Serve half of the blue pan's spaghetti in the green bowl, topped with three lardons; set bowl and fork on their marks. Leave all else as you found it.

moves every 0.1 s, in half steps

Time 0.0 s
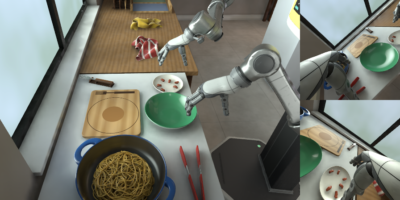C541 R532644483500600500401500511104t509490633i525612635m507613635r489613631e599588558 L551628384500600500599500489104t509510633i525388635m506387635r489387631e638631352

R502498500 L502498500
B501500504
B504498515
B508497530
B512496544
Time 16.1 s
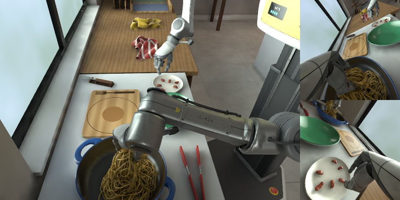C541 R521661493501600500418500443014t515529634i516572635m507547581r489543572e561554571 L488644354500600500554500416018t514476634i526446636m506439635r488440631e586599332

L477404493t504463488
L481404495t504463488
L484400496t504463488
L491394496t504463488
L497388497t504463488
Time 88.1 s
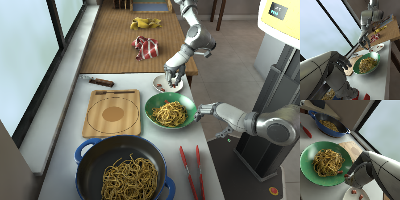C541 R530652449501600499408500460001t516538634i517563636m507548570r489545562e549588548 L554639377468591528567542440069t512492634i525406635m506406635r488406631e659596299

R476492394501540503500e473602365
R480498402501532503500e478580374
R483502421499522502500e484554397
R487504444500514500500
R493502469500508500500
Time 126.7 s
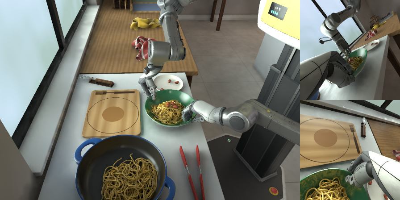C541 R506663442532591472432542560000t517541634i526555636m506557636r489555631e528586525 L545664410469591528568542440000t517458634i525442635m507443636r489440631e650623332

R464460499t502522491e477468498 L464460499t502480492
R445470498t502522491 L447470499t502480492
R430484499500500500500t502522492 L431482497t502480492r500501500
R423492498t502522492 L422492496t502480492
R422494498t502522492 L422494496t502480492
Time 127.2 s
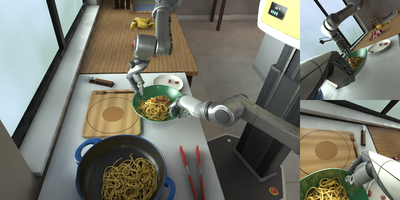C541 R491658442532591472432542560000t517542635i525555636m506557636r489555631e523580522 L530658409469591528568542440000t517458634i524442635m507443636r489440631e635622331

R423492498499500502500t501521491 L424494496t501480492r500502499
R424492496t501521491 L426494497t501480492
R424492496t501522491e478488463 L426492497t501480492
R424494496t501521491e475486458 L424494496t501480492
R422494498t501521491 L422494496t501480492r500501500
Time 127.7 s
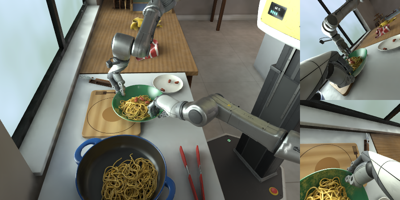C541 R470657441532590472432543560000t517542634i525556636m506557636r489555631e517577514 L510658409469591528568542440000t517458634i524442635m507443636r489441630e615617332

R423492498t501521491i497487494 L424494496t501480492
R423492498t501521492 L426492497t501480492
R426492497t501521492m500494497 L428494498t501480492r500502499
R435496496t501522492 L435498496t501480492
R447504499t501522491 L446506496t501480492
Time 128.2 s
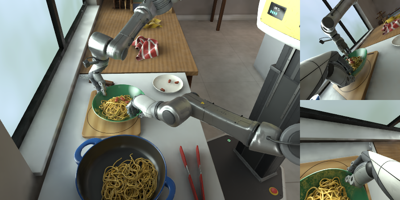C541 R450657441532590472432543560000t517541634i525555635m507557636r489554631e513576502 L490658408469591528568542440000t517458634i524442635m507443636r489441631e597609335

R462512498t501522491 L462512498t501480492
R475510499t501522491 L477510500t501480492i499509496
R487504499t501521492 L488504498t501480492
Rt501521492 L496500499t501480492
R502496501t501521492 Lt501480492
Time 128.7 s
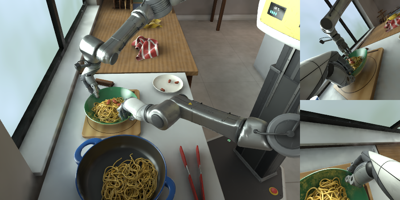C541 R443660441532590472432543560000t517541634i525555636m507557636r489554631e512577495 L483661408468591528568542440000t517458634i525442635m507443636r489441631e590605337

Rt501521492 Lt501480492i498509497
Rt501522491 Lt501480492
Rt501522491 Lt501480492
Rt501522491 Lt501480492m499507496
R504504500t501522491 L504504500t501480492
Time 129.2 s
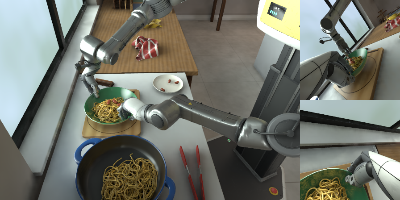C541 R443660441532591472432542560000t517541634i525555636m507557636r489554631e512577495 L483661408468591528568542440000t517458634i525442635m507443636r489441631e590605337

R504512500t501521492 L504512500t501480492
R503516499t501522492 L504516500t501480492m500506497
R503510499t500522491 L505512498t501480492
R503504499t500522491 Lt501480492
Rt500522491 L504500500t501480492
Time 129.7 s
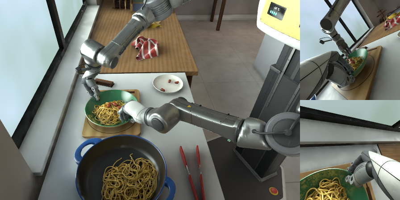C541 R443664440532591472432542560000t517541634i525555635m507557636r489555631e513579493 L483664408468591528568542440000t517458634i525442635m507443635r489441631e590606338

Rt500522491 Lt501480492
Rt500522491 Lt501480492
R504496500t500516494i498490496m500495498r500498499 L503498499t500485494i499507497m499505497r500501500
Rt500506498i499497499m500498499r500499500 Lt500495498i500502499m500502499
Rt500499500i500501500m500501500r500501500 Lt500501500i500499500m500499500r500499500
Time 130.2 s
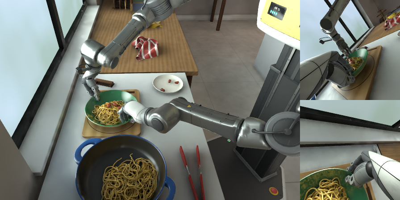C541 R443664441532591472432542560000t517541635i526556636m507557636r489555632e513579493 L483665408468591528568542440000t517459634i525441635m507443635r489441631e590606339

hold
Rt500499500i500501500m500501500r500501500 Li500499500m500499500r500499500
Rr500501500 Lt500501500i500499500m500499500r500499500
Rt500497500i500502500m500503500r500503500 Lt500503500i500497500m500497500r500496500
Rt499494499i500509499m500508499r500509499 Lt499507500i500493500m500491500r500492500
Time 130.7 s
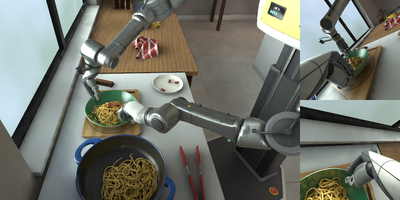C541 R443664440532591472432542560005t516538635i526559636m507561636r489558632e513579493 L483665408468591528568542440006t517461634i525439635m507440635r488437631e590606339

Rt499492500i499511499m499511499r500508499 Lt498510500i500490500m500488500r500489500
R502498501t498490499i499513499m500511499r500512499 Lt498511500i500489500m500488500r500489501
Rt498490500i499512500m500510500r500513500 Lt499509500i500491500m500491500r500490501
Rt499493500i500507500m500506500 Li500494500r500495500
Rt500497500
